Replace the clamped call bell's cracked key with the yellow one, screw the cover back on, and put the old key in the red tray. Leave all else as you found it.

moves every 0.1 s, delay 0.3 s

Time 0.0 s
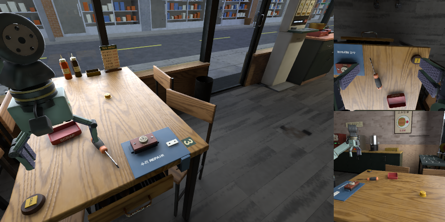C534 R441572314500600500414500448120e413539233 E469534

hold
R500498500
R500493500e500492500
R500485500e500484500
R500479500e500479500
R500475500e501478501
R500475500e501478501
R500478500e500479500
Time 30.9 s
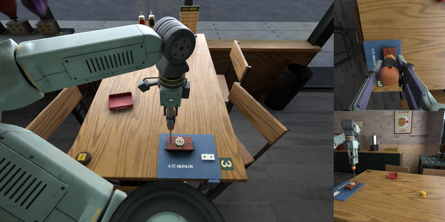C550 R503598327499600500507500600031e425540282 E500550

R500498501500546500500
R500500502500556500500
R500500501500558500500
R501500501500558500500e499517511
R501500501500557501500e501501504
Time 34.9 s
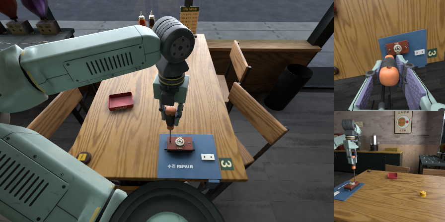C550 R503598328501600500599499489031e424544284 E500550

R500502499500441500500e499501499
R500502500500440499500e502491494
R501502500501445499500e500496496
R501499500501464500500e499503501
R500495500500490500500
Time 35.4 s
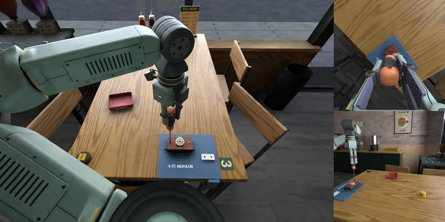C550 R503598327499600499546501589031e425542283 E500550

R500495500500522500500
R500498500500546500500e497518510
R500500501500556500500
R501500502500557500500e499522513
R501500501500557500500e501511508
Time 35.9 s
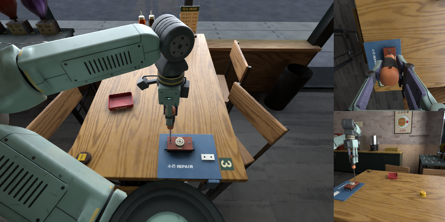C550 R503597327500600500520500598031e424545284 E500550

R501500501500558500500e501502503
R501500501500557500500e501496500
R501500501500557500500e501500502
R501500500501558500500e501503502
R501500500501559500500e501499500
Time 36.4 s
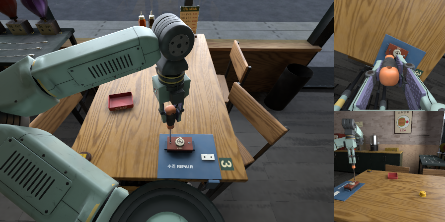C550 R503597327500600500596500528031e423553289 E500550

R501500499500559500500e501501502
R501499499500558500500e501501502
R501500499500558500500e502497500
R501500499500559500500e501498500
R500500499500558500500e500501500
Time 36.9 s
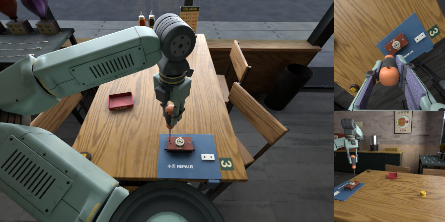C550 R504597328500600500569500428031e423553289 E500550

R500500499500559500500e500501500
R500500499500559500500e500502501
R500499499500559500500e500500500
R499500499500559500500e500496497
R499500499500558500500e499499498
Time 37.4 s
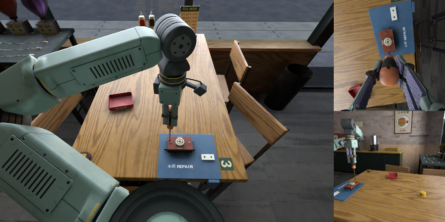C550 R504597327500600500458500409031e423553290 E500550

R499503499500557500500e499503500
R499506499500554500500e499506501
R499505500500535500500e499504500
R500502500500513500500
hold
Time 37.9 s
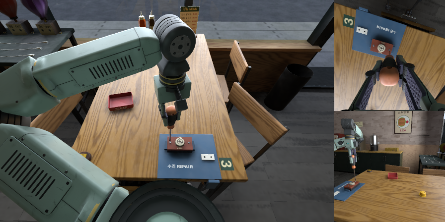C550 R504598326500600500401500484031e423554289 E500550

hold
R501502500500476500500
R501502500500452500500
R501502500500443500500e504469484
R501502501500442500500e503481491
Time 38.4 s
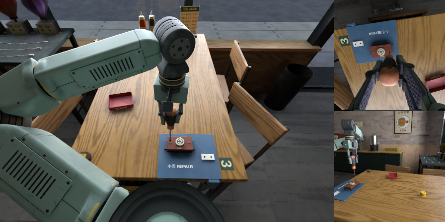C550 R504598326500600500401500515031e423554289 E500550

R501502501500442500500e501496499
R500502502500442500500e501498500
R500502502500442500500e500501501
R500502502500442501500e499498499
R499502502500441501500e500496498
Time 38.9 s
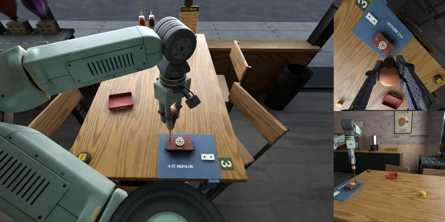C550 R504598327500600500441500419031e424544285 E500550

R498502501501441501500e499502500
R498502501501443501500e499503501
R499502501500442501500e499499499
R499502501500442501500e500501501
R498502500500441500500e500498497
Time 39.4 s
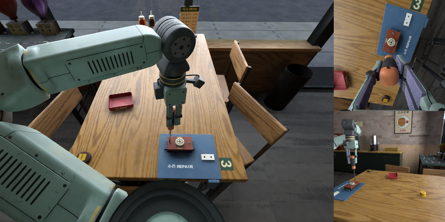C550 R504598327501600500533500405031e424544285 E500550

R498502500500440500500e500497497
R499502499499440500500e499502500
R499502499499442500500e499503501
R499502499499442500500e499498498
R500502498499441499500e499501499
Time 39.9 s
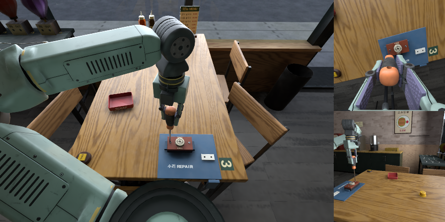C550 R503598328500600501599500484031e424543284 E500550

R500502498500442499500e499501498
R500502499500441499500e499500498
R500501499500445499500
R501498500500465499500e502489493
R501495500500491500500
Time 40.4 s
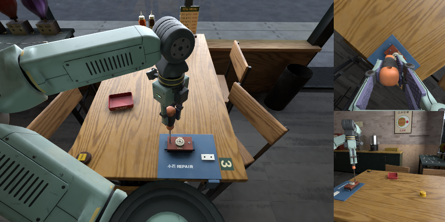C550 R503598327499600500562500578031e424543283 E500550

R500495501500522500500
R500498501500546500500
R500500501500557500500e496525514
R500500501500558500500
R501500501500558500500e499518511
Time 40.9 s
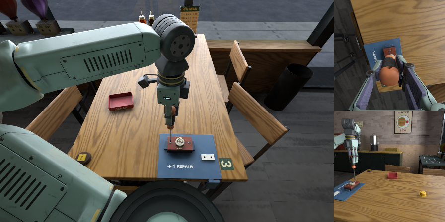C550 R503597327500600500528500596031e424542282 E500550

R502500501500559500500e501510508
R501500501501560500500e501502502
R501500500501559500500e501501501
R501500500500558500500e501500502
R501500500500558500500e501497500
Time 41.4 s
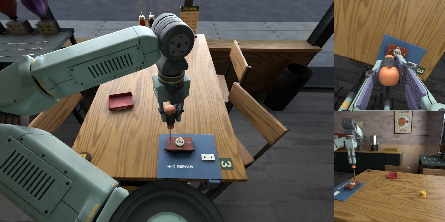C550 R503597327500600500598500521031e423553289 E500550

R501500500500558500500e501501502
R501500499500558500500e501502502
R501500499500559500500e501498500
R501500499500559500500e500497499
R500500498500559500500e500500500
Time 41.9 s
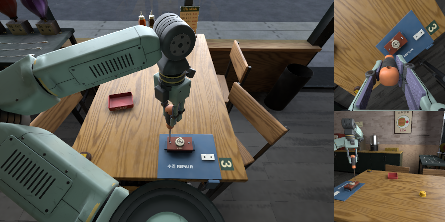C550 R504597328500600500563500423031e423553289 E500550

R500500499500558500500e500500500
R500500499500559500500e499503501
R500500499500557500500e499501500
R499500499500559500500e499497497
R499500499500559500500e499498497
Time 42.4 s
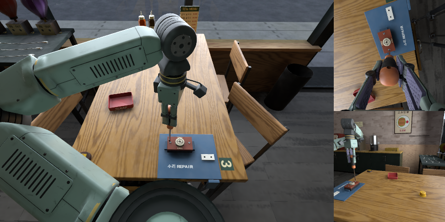C550 R504597327500600500459500409031e424553289 E500550

R499503499500558500500e499504500
R499506500500550500500e499502499
R500504500500509500500e500490494
R501501500501466500500e502477488
R501500501501446501500
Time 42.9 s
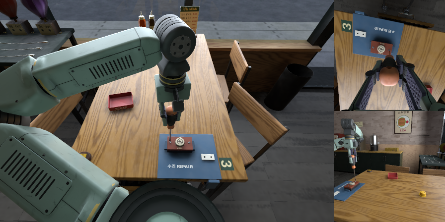C550 R504598326500600500400500504031e423553289 E500550

R500500501501443501500e503482492
R500500501501441501500e501493497
R500500502500441501500e501496500
R499500502500441501500e501499502
R499500501500441501500e500501502
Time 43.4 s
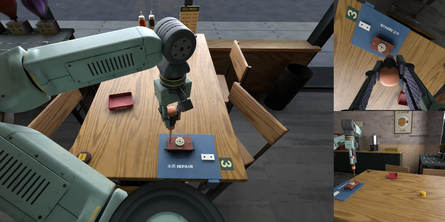C550 R504599326501600500420501440031e424545284 E500550

R499501501500441501500e501498500
R499501501499441501500e502498501
R498500501499441501500e501501502
R498500501499441501500e501499502
R498500500500441501500e501497500
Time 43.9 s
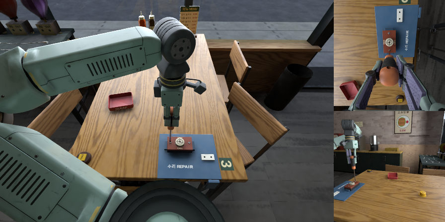C550 R504598327501600500506500400031e424544284 E500550

R499500500500442501500e501497499
R499500500499441501500e501495498
R499500500499441501500e501497500
R499500499500442500500e499503501
R499500499500443500500e499501500
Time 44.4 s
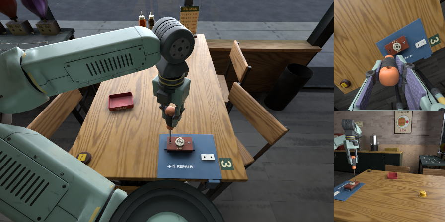C550 R504598328501600501596500471031e424544284 E500550

R499500499499442500500e500498499
R499500499499442500500e499502500
R500500498500442500500e500497497
R500500498500445500500e500499499
R500500499500466500500
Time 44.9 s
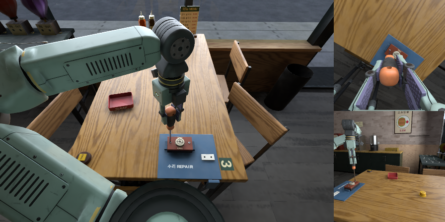C550 R503598327500600500578500563031e424544284 E500550

hold
hold
hold
R500497500
R500494500500503500500
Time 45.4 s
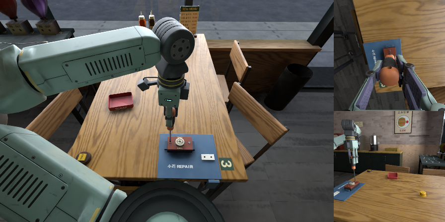C550 R503599327500600500515500599031e424543283 E500550

R500495501500524500500
R500498501500546500500e496529516
R501500502500555500500
R501501501500558500500e500514509
R501500501500558500500e501501502
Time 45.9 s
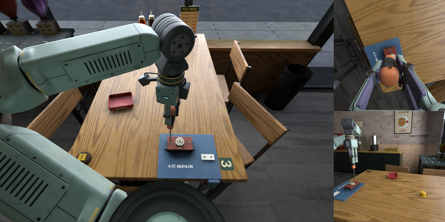C550 R503597327500600500539500592031e424545284 E500550

R500499500500557500500e501502502
R501500501500557500500e501499501
R501501501500559500500e501495499
R501500500500558500500e500502502
R501500499500558500500e500502502
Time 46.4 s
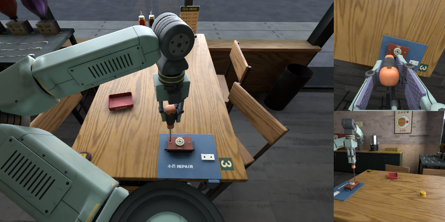C550 R503597327500600500600500509031e423553289 E500550

R501500499500557500500e500499500
R501499499500559500500e501500501
R501499499500559500500e500498499
R501500499500559500500e500501501
R501500499500559500500e499502501
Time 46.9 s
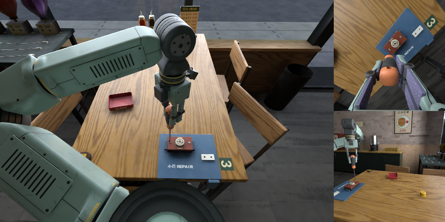C550 R504597327500600500554500416031e424553289 E500550

R500500499500558500500e500498499
R500500499500557500500e499498498
R500500499500558500500e499500499
R499500499500559500500e499499498
R499500499500558500500e499503500
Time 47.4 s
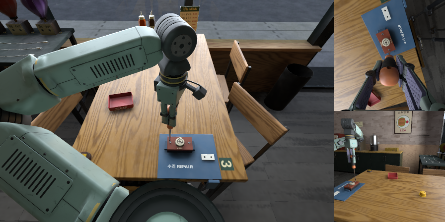C550 R504597327500600500450500413031e424553289 E500550

R499503499500557500500e499506501
R499506500500550500500e499497496
R500504500500510500500e501480489
R501501500500467500500e502478489
R501500501501446500500
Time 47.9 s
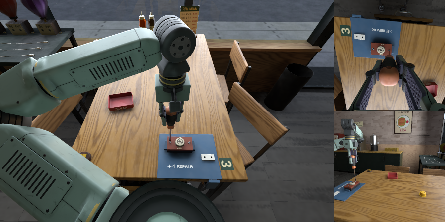C550 R504598326500600500400500503031e423554289 E500550

R500500501500441500500e502488494
R500500502500441501500e501496500
R500501501500441501500e502496501
R500501501500441501500e501499501
R499501501500441501500e501502502
